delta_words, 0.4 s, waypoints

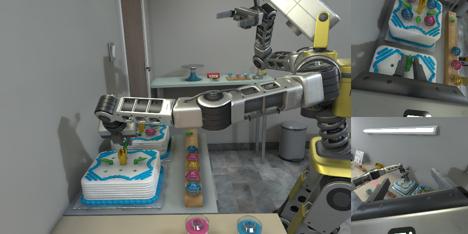R 206 -16 1121, -84 9 -53, -54 -27 80, 110. L -187 360 872, 4 75 66, 100 -1 -5, 20. Base. Camera 1344, -2 31 95, 100 5 0

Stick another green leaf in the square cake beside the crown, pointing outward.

R away 1 L down 2 tipaway 0 close 2 B500500500
